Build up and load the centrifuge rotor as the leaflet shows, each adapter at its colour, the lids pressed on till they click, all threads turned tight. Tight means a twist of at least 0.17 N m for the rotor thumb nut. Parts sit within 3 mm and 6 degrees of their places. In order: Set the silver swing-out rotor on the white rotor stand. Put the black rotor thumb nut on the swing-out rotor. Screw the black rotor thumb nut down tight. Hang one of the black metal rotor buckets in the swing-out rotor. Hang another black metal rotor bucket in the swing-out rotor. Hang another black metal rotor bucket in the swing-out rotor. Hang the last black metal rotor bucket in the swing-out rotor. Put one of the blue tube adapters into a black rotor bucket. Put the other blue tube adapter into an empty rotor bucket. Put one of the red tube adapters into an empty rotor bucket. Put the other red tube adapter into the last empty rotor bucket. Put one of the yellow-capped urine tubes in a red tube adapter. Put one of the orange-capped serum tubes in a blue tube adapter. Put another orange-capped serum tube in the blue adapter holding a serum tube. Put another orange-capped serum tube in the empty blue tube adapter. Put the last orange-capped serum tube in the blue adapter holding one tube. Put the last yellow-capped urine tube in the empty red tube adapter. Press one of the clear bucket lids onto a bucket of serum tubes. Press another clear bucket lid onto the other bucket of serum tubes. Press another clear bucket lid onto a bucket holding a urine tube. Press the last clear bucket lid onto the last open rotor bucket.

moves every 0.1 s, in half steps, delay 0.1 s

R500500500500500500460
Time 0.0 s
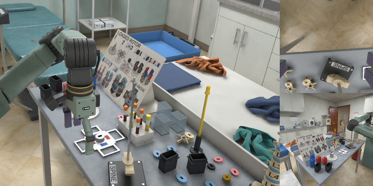C529 R478631423500600500453500588120e447596504

R500500506500500500460
R500500517500500500460
R500510539500498500460
R503526561500498500460e443512540
R505540582500496500460e422516548
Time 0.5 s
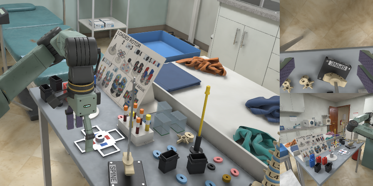C529 R479632428500600500452500588097e445598506

R505548593500496500465e407512548
R503552594500496500500e411520542
R504554595e415524536
R504556595500496500500e414516528
R505556593e423520522
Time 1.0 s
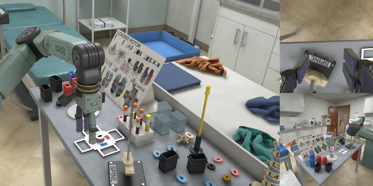C529 R480645452500600499450501586058e423603518

R504556595502496499500
R506556595502496499500
R506556595502496499500
R506556595502496499500
R505554593502496499500
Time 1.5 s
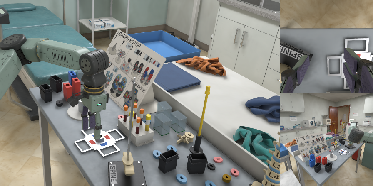C529 R481660476500600499447500585058e406613523

R504556595502496499500
R504554591502496499500
R504550585
R503538566500498500500
R503526544
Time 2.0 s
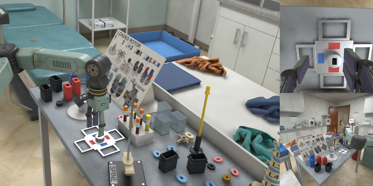C529 R482674499500600500444500583058e396623525

R503514523502498499500
hold
R501500502
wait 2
R502502499
R504508500
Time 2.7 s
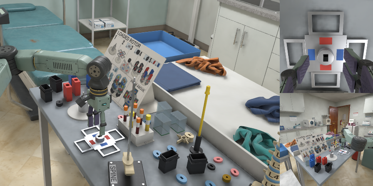C529 R482676504500600500444500583058e394625525

R508520503
R511532506
R509538507
R506540504500500500485
R503534501
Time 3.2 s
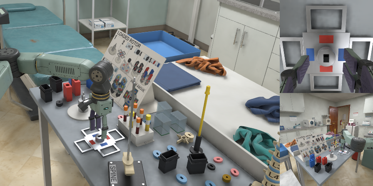C529 R484682505500600500444500583057e396628525

R500526500
R500514500
hold
hold
R500500500500500500480
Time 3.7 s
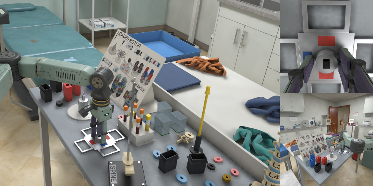C529 R484688505500600500443500583043e396630525

hold
hold
hold
hold
hold
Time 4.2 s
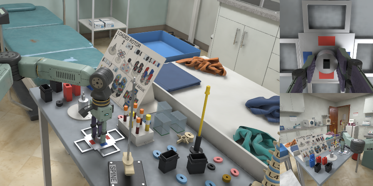C529 R484688505500600500444500583035e396630525

hold
hold
hold
hold
R500486500
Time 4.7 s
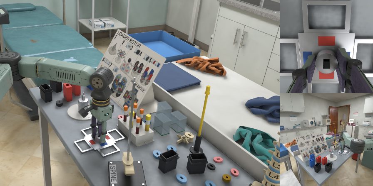C529 R484688505500600500444500583034e396630525

R500470500
R499438503
R498412505
R496394510
R492394518500498500500e493432492
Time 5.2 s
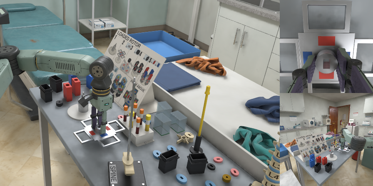C529 R484674505500600500443500582034e396625525

R487416522500488500500e482426488
R487436527500476500500e482438488
R486460529500468500500e481464490
R484470536500464500500
R481482540500462500500
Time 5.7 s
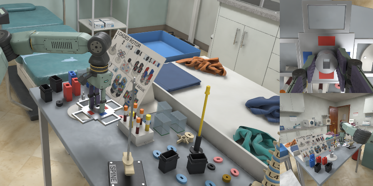C529 R481657512500600500430500571034e392610522

R480488542500460500500
R480494542500460500500
R480496542500460500500
R478498543500460500500
R478498543500460500500
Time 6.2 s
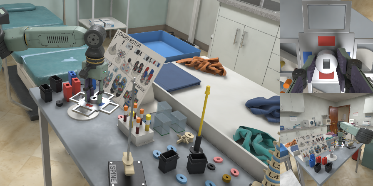C529 R476655523500600499410500543034e387608521

R478498543503460501500
R480498542503462501500
R480498542500462500500
R479498545500460500500
R479496545500460500500
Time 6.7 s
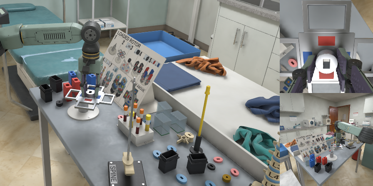C529 R470655534500600500400500509034e382607520

R480496542500462500500
R480498542500462500500
R478498543502460499500
R478498543502460499500
R478500543500460500500
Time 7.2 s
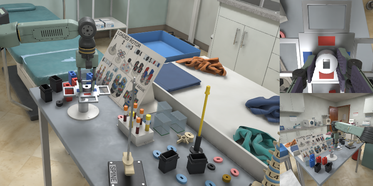C529 R465655545500600500403500474034e380606519

R480506542500460500500
R481510540500462500500
R486516529502476499500
R489518520501488502500
R495512509
